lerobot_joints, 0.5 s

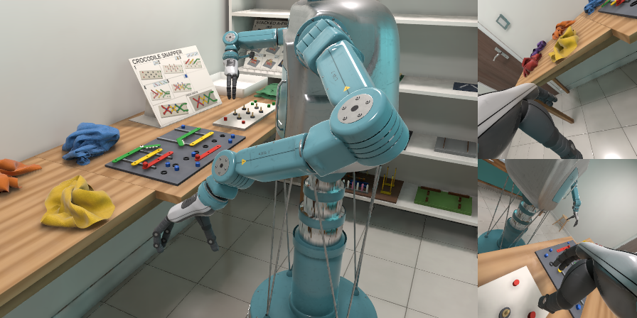R joints -20 75 21 90 119 -88 -97, 319 -468 134, 0 9 -100, 3 100 9, 64, tips 15 7 125, 24 84 125, 7 87 125. L joints -41 75 9 124 22 -38 57, 348 400 28, 0 0 -100, -100 0 0, 96, tips 15 12 123, 21 -106 124, 4 -106 125. Torso joints 309. Base. Camera 185 1133 569, 6 -91 -41, -100 -7 0
{"right_j1.pos": -19.6, "right_j2.pos": 75.4, "right_j3.pos": 21.0, "right_j4.pos": 89.7, "right_j5.pos": 118.8, "right_j6.pos": -87.7, "right_j7.pos": -97.0, "right_grip.pos": 66, "right_thumb_x.pos": 15.4, "right_thumb_y.pos": 7.0, "right_thumb_z.pos": 124.6, "right_index_x.pos": 24.2, "right_index_y.pos": 84.2, "right_index_z.pos": 125.5, "right_middle_x.pos": 6.5, "right_middle_y.pos": 86.9, "right_middle_z.pos": 125.4, "left_j1.pos": -41.1, "left_j2.pos": 75.0, "left_j3.pos": 8.8, "left_j4.pos": 124.1, "left_j5.pos": 22.5, "left_j6.pos": -37.5, "left_j7.pos": 56.6, "left_grip.pos": 100, "left_thumb_x.pos": 15.2, "left_thumb_y.pos": 12.0, "left_thumb_z.pos": 123.1, "left_index_x.pos": 21.2, "left_index_y.pos": -105.6, "left_index_z.pos": 124.2, "left_middle_x.pos": 4.1, "left_middle_y.pos": -106.2, "left_middle_z.pos": 125.3, "t1.pos": 308.8, "forward.pos": 0.0, "left.pos": 0.0, "turn_left.pos": 0.0}

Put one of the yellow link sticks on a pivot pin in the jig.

{"right_j1.pos": -26.3, "right_j2.pos": 66.8, "right_j3.pos": 29.6, "right_j4.pos": 103.8, "right_j5.pos": 109.0, "right_j6.pos": -72.8, "right_j7.pos": -71.1, "right_grip.pos": 32, "right_thumb_x.pos": 15.4, "right_thumb_y.pos": 24.1, "right_thumb_z.pos": 124.6, "right_index_x.pos": 23.9, "right_index_y.pos": 68.8, "right_index_z.pos": 125.4, "right_middle_x.pos": 6.5, "right_middle_y.pos": 71.1, "right_middle_z.pos": 125.4, "left_j1.pos": -41.1, "left_j2.pos": 75.0, "left_j3.pos": 8.8, "left_j4.pos": 124.1, "left_j5.pos": 22.5, "left_j6.pos": -37.5, "left_j7.pos": 56.6, "left_grip.pos": 100, "left_thumb_x.pos": 15.2, "left_thumb_y.pos": 11.9, "left_thumb_z.pos": 123.1, "left_index_x.pos": 21.2, "left_index_y.pos": -105.6, "left_index_z.pos": 124.3, "left_middle_x.pos": 4.1, "left_middle_y.pos": -106.1, "left_middle_z.pos": 125.3, "t1.pos": 308.9, "forward.pos": 0.0, "left.pos": 0.0, "turn_left.pos": 0.0}
